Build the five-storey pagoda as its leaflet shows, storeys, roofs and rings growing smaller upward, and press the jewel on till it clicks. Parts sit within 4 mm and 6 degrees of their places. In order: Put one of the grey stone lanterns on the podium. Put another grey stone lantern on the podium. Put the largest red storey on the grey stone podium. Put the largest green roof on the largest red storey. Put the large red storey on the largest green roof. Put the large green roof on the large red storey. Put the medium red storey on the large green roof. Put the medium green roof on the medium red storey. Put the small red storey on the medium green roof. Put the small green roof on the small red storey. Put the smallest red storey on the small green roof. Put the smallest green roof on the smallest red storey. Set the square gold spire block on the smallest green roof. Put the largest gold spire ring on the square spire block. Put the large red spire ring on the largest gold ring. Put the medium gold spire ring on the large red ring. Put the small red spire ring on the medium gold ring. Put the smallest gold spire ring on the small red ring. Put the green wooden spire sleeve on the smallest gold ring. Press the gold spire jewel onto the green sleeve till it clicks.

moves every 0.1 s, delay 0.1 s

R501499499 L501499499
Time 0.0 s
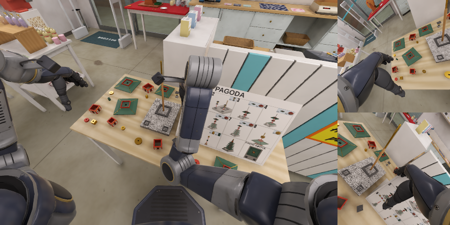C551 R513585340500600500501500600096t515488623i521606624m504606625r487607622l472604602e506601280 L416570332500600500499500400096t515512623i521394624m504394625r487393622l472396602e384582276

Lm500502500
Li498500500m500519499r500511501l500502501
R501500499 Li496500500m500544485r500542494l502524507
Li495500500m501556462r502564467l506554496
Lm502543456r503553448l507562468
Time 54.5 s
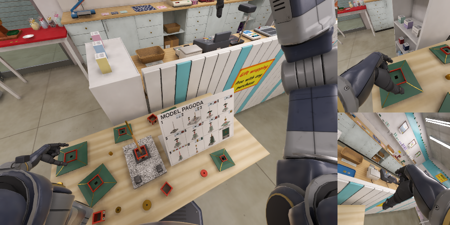C551 R534514382515590542490459591072t515488623i516605624m506544575r490540566l478539560e579535313 L367648306546587520540500408063t515506624i515400625m506456574r490460566l479461560e422623245

hold
hold
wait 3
L502498500
hold
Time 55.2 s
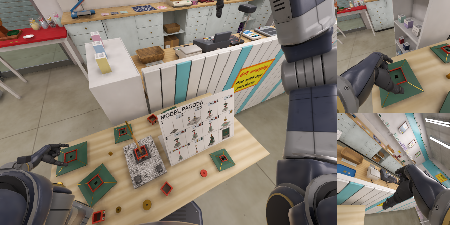C551 R534514382515590542490459591072t515488623i516605624m506544575r490540566l478539560e579535313 L367649306546587520540500408063t515506624i515400625m506456574r490460566l479461560e422623245

L501499499
hold
hold
L501505499500501500500t500495500i500504500
L501512500i500505500
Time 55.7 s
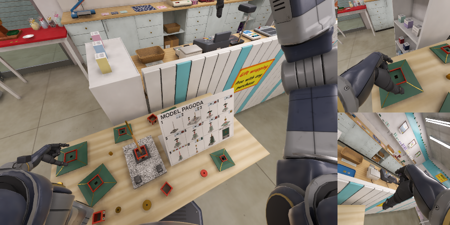C551 R534514382515590542490459591072t515488623i516605624m506544575r490540566l478539560e579535313 L368649306546587520540500408061t515505624i515401626m506456574r490460566l479461560e422623245

L501513500t500495500
L501512499t500497500i500504500
L501509499t500495501i500504501r500500499l500500499
L501506499t500499500i500502500r499500500l501500500
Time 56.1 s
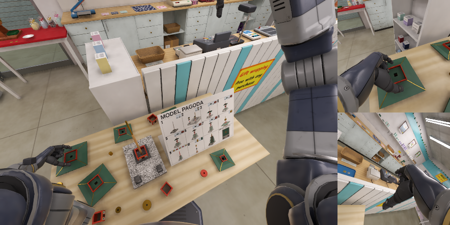C551 R534514382515590542490459591072t515488623i516605624m506544575r490540566l478539560e579535313 L368655306546587520539500408052t515499625i515407626m506456574r490460566l479461560e423624245

Lt500495500i500503500r500500499
Lt500491500i501508500m500500497r500500498l500500498
L500499500t500501500i500498500m500501500r500500501l500501500
Li500497500m500500501r500500501l500500501
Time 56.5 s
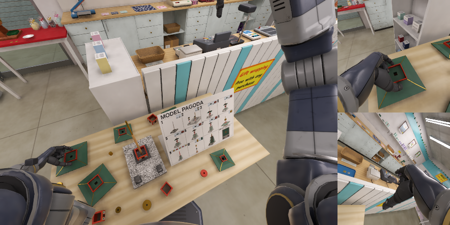C551 R534514382515590542490459591072t515488623i516605624m506544575r490540566l478539560e579535313 L368656307546587520539500408043t515492625i515413626m506456573r490460565l479461558e423624245

Lm500500502l500500501
L501499499t500497499i500502499
Lt500490500i500510500
Lt500489500i500510500
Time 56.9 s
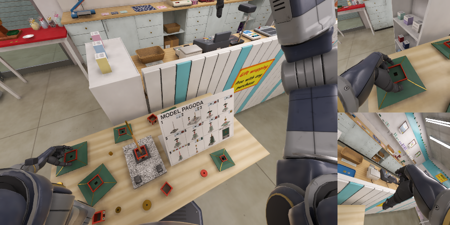C551 R534514382515590542490459591072t515488623i516605624m506544575r490540566l478539560e579535313 L368656307546587520539500408045t515494624i515412625m506456574r490460566l478461560e423624245

Lt500489500i500512500
Lt500499500i500501500
Lt500494499i501506499m500500498r500500498l501500499
Lt500489499i501511499m500500497r500500497l501500497
Lt500487499i501512499
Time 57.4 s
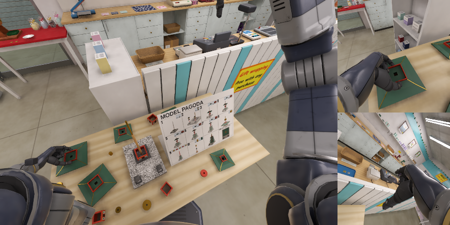C551 R534514382515590542490459591072t515488623i516605624m506544575r490540566l478539560e579535313 L368656307546587520539500408036t516488624i516419625m506456573r490460565l479461558e423624245

L501499499t500484498i500515498m500500497r500500497l501500497
L501496499t500484498m500500497r500500497l501500497
L501492499i501515498m500500497
L503483500500501500500t501484498m500500497r500500497l500500498
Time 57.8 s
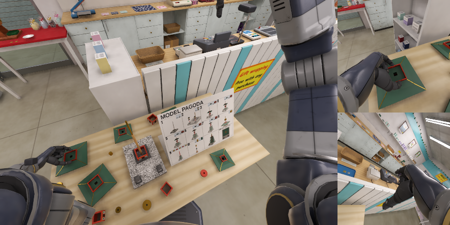C551 R534514382515590542490459591072t515488623i516605624m506544575r490540566l478539560e579535313 L368654306546587520539500408034t515487624i515419625m506456569r490460561l479461555e423624245

L507474500500503500500m500500497r500500497l500500498
L515465501500507500500
L523460502500510499500m500500497r500499498l500499498
L529458502500512499500
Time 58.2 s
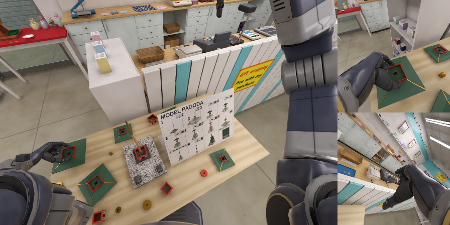C551 R534514382516590542490459591072t515488623i516605624m506544575r490540566l478539560e579535313 L374640307548587515531500405034t515487624i515419625m506456566r491460558l479461553e421623246

L531458502501514500500
L533458502501517500500m500499498r499499499l500499499e486495501
L533459501500518499500
L530462500500517499500
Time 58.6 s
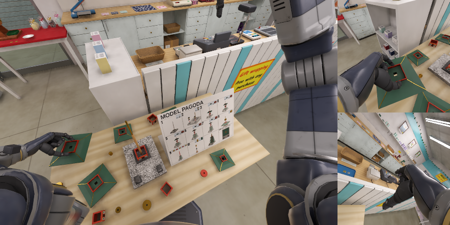C551 R534514382516590542490459591072t515488623i516605624m506544575r490540566l478539560e579535313 L388622308549587504507500400035t515487624i515419625m506455563r490459557l478459551e416621246

L528464501500517499500r500499499l500499499e477489500
L528464502500517500500e470484491
L529463500500517500500e467480489
L529463499500518499500e467477494
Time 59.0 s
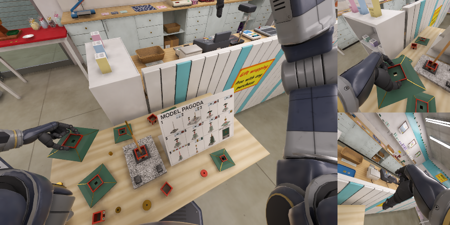C551 R534514382515590542490459591072t515488623i516605624m506544575r490540566l478539560e579535313 L401607308548587490481499402035t515487624i515419625m506455563r490458556l478458551e405615244

L529464499500518499500e468476501
L529465500500518499500e470474506
L530465500501518499500e469469506
L530464500501518499500e467463504
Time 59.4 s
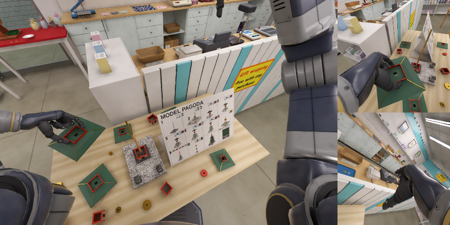C551 R534514382515590542490459591072t515488623i516605624m506544575r490540566l478539560e579535313 L412594307544587479458499409035t515487624i515419625m506455563r490458556l478458551e394607245

L531464499500518499500e467457506
L534464499500518499500t503484498i501515498r500499500e470453510
L536465500500518499500e473449512
L539466501500517499500e479448519
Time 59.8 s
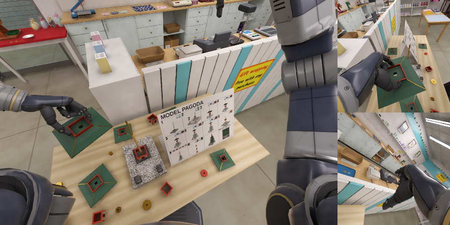C551 R534514382516590542490459591072t515488623i516605624m506544575r490540566l478539560e579535313 L427576307536587466432499427035t516487624i515419625m506455563r490457556l478458550e377582249

L543468503500517499500e488458531
L547475504501516499500e498473541
L548482506501514499500t500484498e505481545
L545490506500511499500e509487542
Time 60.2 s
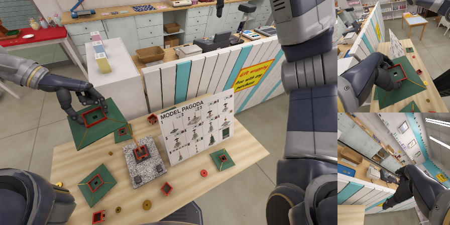C551 R534514382516590542490459591072t515488623i516605624m506544575r490540566l478539560e579535313 L446566309526587458416499446035t517487624i515419625m506455563r490457556l478458550e375567266

L540498506500509499500e511492536
L531503505500506499500
L523506504500504500500
L513507502
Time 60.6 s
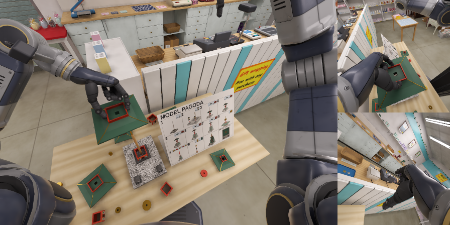C551 R534514382515590542490459591072t515488623i516605624m506544575r490540566l478539560e578534313 L460566311522587455411499455035t516487624i515419625m506455563r490457556l478458550e379565278

L505506500
L501503499
L500501499
hold
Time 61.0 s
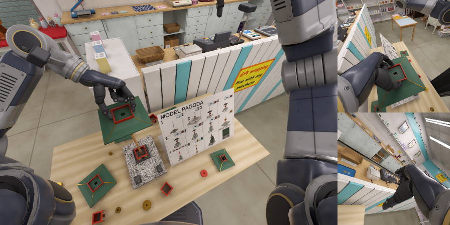C551 R534514382515590542490459591072t515488623i516605624m506544575r490540566l478539560e579534313 L462568312522587455411499455035t516487624i515419625m506455563r490457556l478458550e380566279

hold
L500503496501501499500
L499507494502502499500
L500510495
L500511498
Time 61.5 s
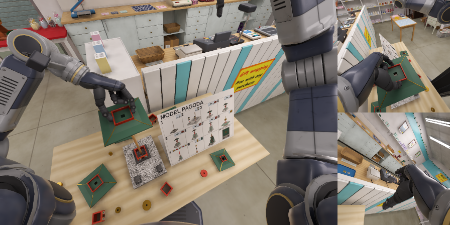C551 R534514382515590542490459591072t515488623i516605624m506544575r490540566l478539560e578534313 L461571311522587456410501457035t516487624i515419625m506455563r490457556l478458550e380569277

L500514499
L501518499e500509494
L501526499e501513492
L500533499e503520490
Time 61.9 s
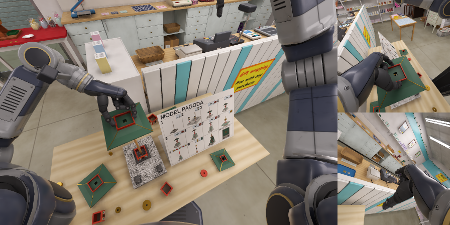C551 R534514382515590542490459591072t515488623i516605624m506544575r490540566l478539560e578535313 L461578310522587456410501457035t516487624i515419625m506455563r490457556l478458550e380574274

L500539498e505524488
L501542499e506524487
L501542499e507524486
L500542499e507522486
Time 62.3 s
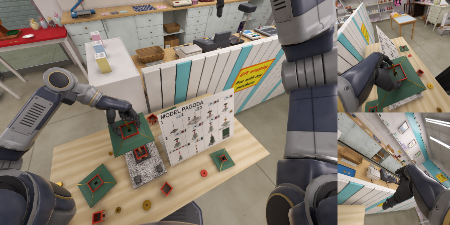C551 R534514382515590542490459591072t515488623i516605624m506544575r490540566l478539560e579535313 L461596310522587456410501457035t516487624i515419625m506455563r490457556l478458550e382586267

L500542499e508521486
L501543499e509520487
L501543499e509518488
L500542499
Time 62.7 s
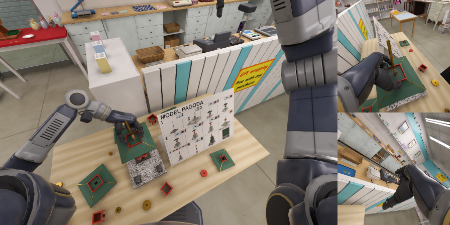C551 R534514382515590542490459591072t515488623i516605624m506544575r490540566l478539560e579535313 L461616311522587456410501457035t516487624i515419625m506455563r490457556l478458550e386595261

L500540498
L500538499
L501533499
L501526499e505506497
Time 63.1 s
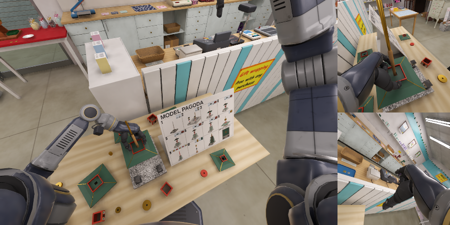C551 R534514382515590542490459591072t515488623i516605624m506544575r490540566l478539560e579535313 L461633310522587456410501457035t515487624i515419625m506455563r490457556l478458550e390602256

L500518499
L500512499
L500509499
L501506499
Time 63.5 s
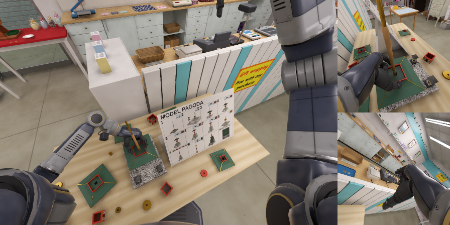C551 R534514382515590542490459591072t515488623i516605624m506544575r490540566l478539560e579535313 L461641310522587456410501457035t515487624i515419625m506455563r490457556l478458550e392603255

L501504499
L500503499
L500503499
L500503499
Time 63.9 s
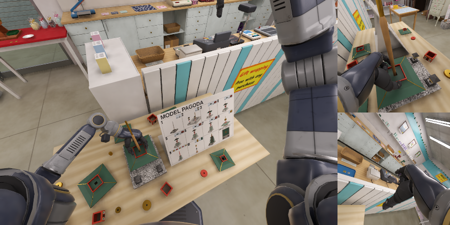C551 R534514382515590542490459591072t515488623i516605624m506544575r490540566l478539560e579535313 L461644310522587456410501457035t515487624i515419625m506455563r490457556l478458550e392604255

hold
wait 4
L500500498
hold
hold
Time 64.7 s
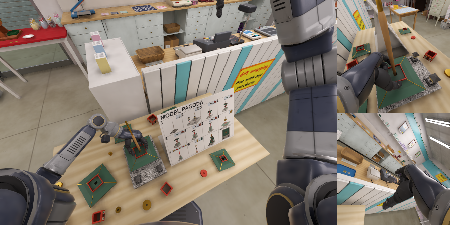C551 R534514382515590542490459591072t515488623i516605624m506544575r490540566l478539560e578535313 L461644310522587456410501457036t515487624i514418625m506455563r490457556l478458550e392604254

Lt500489499i501512499
Lt500496500i500504500
Lt500501500i500499500
L500500499t500502500i500498500
Lt500503500i500497500
Lt500505500i500496500
Lt500512500i500488500m500501505r500501502l500502504
Lt500513500i500488500m500502507r500502506l500501503
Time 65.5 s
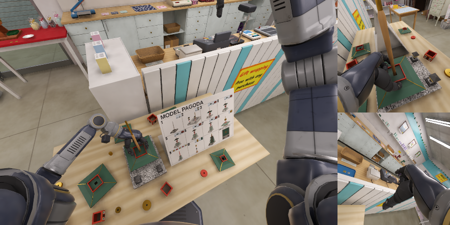C551 R534514382515590542490459591072t515488623i516605624m506544575r490540566l478539560e578535313 L461645310522587456410501457044t515493625i514412625m506455564r490457557l478459551e392604254

Lm500502508r500501504l501502506
Li501498500m500500506r500501503l501501503
L500498500m500499504r500500502l500500502
L499493502m500499503l500500502
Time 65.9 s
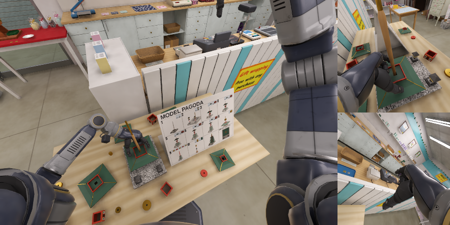C551 R534514382515590542490459591072t515488623i516605624m506544575r490540566l478539560e578535313 L461644311522587456410501457058t515503624i515404625m506457573r490459561l479461556e392604254

L498487506r500500502
L497482513r500500502
L498482520501498501500r500500502l500500502
L502488529502495501500r500500502e498490525
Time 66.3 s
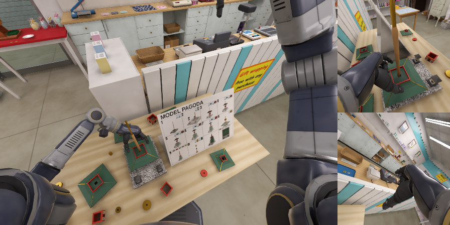C551 R534514382515590542490459591072t515488623i516605624m506544575r490540566l478539560e579535313 L460638317522587457410501456058t515503624i515404625m506456574r490459564l478461558e391601260

L506496537502493501500
L509502543503492502500r500501501l501500501
L511506546504490503500r500501501
L512507547504489503500e511494530
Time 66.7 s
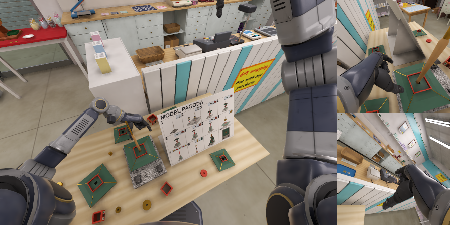C551 R534514382516590542490459591072t515488623i516605624m506544575r490540566l478539560e578535313 L463638335524590463416500445058t515503624i515404625m506456574r490460566l479461560e393599273

L512507547504489503500e512493530
L511507547504489503500e514493529
L511508545504489503500e516493528
L509508540504491503500e516494526
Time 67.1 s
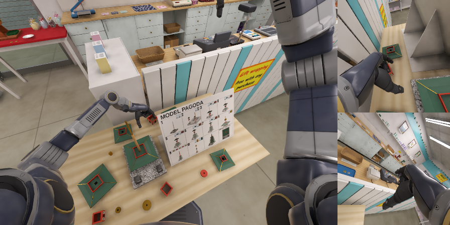C551 R534514382515590542490459591072t515488623i516605624m506544575r490540566l478539560e579535313 L468642357526592471426500432058t515503624i515404625m506456574r490460566l479461560e399595286

L508508533503494502500e516495522
L506511523502496501500
L503513515502497501500
L501511506501498501500
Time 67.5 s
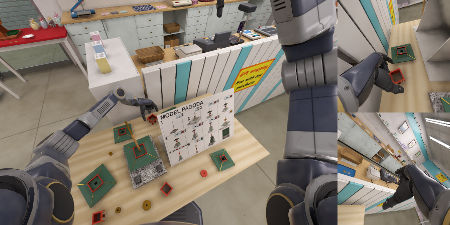C551 R534514382515590542490459591072t515488623i516605624m506544575r490540566l478539560e578535313 L471646368526593475431500428058t515503624i515404625m506456574r490460566l479461560e405594293

L501507501
L501504499
hold
hold
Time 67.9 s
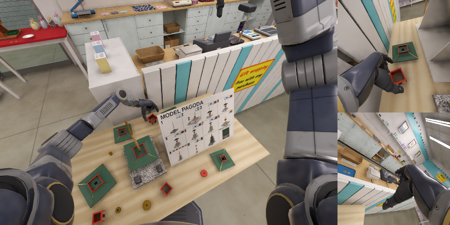C551 R534514382515590542490459591072t515488623i516605624m506544575r490540566l478539560e578535313 L471648369525594476431500427058t515503624i515404625m506456574r490460566l479461560e406595293

hold
L500507499t500495500i500505500
L501514499501500500500
L501516499
L500515499t500496500i500504500
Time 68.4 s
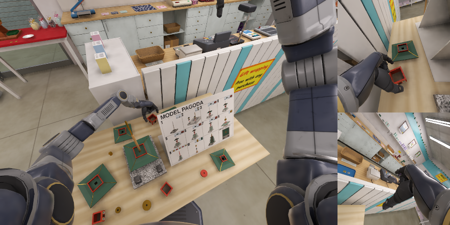C551 R534514382515590542490459591072t515488623i516605624m506544575r490540566l478539560e578535313 L471653369526594476431500427051t515499625i515408626m506456574r490460566l479461560e408597293

L500511499t500499500i500502500
L501507499t500494500i500506500m500500499r500500499l500500499
Lt500499500i500501500m500501500r500499500l500501500
Lt500493500i500507500m500500499r500500499l500500499
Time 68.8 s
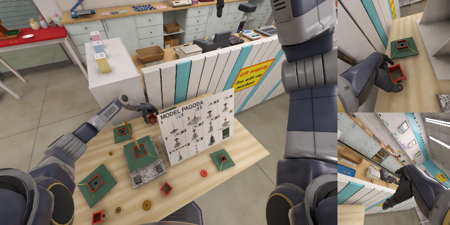C551 R534514382515590542490459591072t515488623i516605624m506544575r490540566l478539560e578535313 L471657369526594476431500427045t515495625i515413626m506456574r490460566l479461559e409598293

Lt500500499i500499500m500500501r500500501l500500501
Lt500500499
Lt500498500i500503500
Lt500488501i500511500
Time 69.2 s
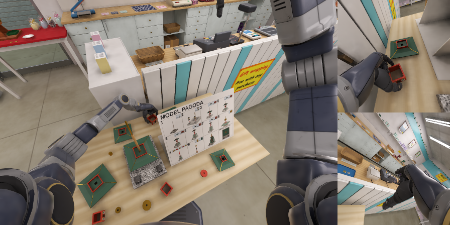C551 R534514382515590542490459591072t515488623i516605624m506544575r490540566l478539560e578535313 L471657369526594477431500427044t515493624i515413626m506456574r490460566l479461560e409598293

Lt500487501l500500499
Lt500489500i500510500
Lt500503500i500502500
Lt500498499i500508499m500500498r500500499
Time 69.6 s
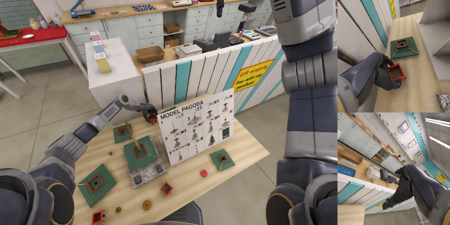C551 R534514382515590542490459591072t515488623i516605624m506544575r490540566l478539560e578535313 L471657369526594477431500427030t515484625i515422626m506456575r490460566l479461559e409598293

Lt501491499i501512498m500500497r500500497l501500497
Lt501486498i501514498m500500497
Lt501486498i501512498m500500497r500500497
L500495498t501483497i502515497m500500497r500500497l501500498
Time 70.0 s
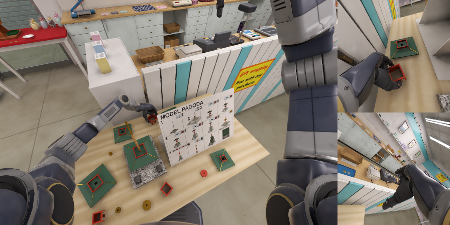C551 R534514382515590542490459591072t515488623i516605624m506544575r490540566l478539560e578535313 L471657369526594477431500427030t515486625i515425625m506456572r490460564l479461557e409598293

L500489498m500500497l500500498
L498480496t501484498m500500497r500500497l500500498e491492501
L496471493500501500500t500485498i501515497m500500497r500500497l500500498e486489499
L492462486500502500500e482488495
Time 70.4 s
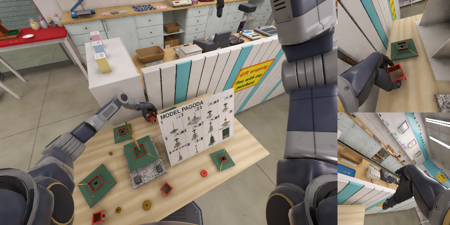C551 R534514382515590542490459591072t515488623i516605624m506544575r490540566l478539560e578535313 L471651368525594477431500427030t515485624i516425625m506456568r491460561l479461555e405596292

L489455480500503500500t501485498m500500497r500499497l500499498e479488491
L486453477500505500500e479487490
L486452476499506500500e480485491
L487451475499506500500m500499498r499499499l500499499e482484492
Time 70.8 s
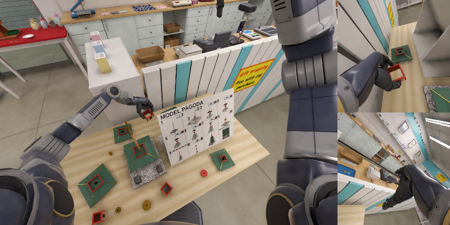C551 R534514382515590542490459591072t515488623i516605624m506544575r490540566l478539560e579535313 L465632360524594476427501431030t515485624i515425625m506456565r491459557l479460552e395590287

L489451475499506499500e483483493
L490451475499506499500e485481496
L492450476499506500500r500499499l500499499e488480499
L496450476499507500500e490479501
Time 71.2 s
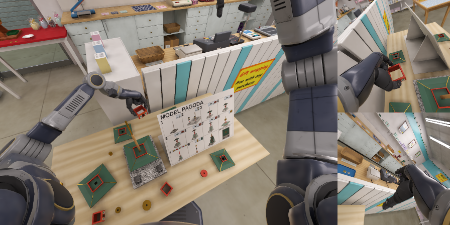C551 R534514382515590542490459591072t515488623i516605624m506544575r490540566l478539560e579534313 L460610349522594473422500438030t515485624i515425625m506455563r490459557l478459552e388582284

L500449477499507500500e492477504
L504449477500507500500e495476507
L507449476500507500500e496477507
L508452472499506499500e497478506
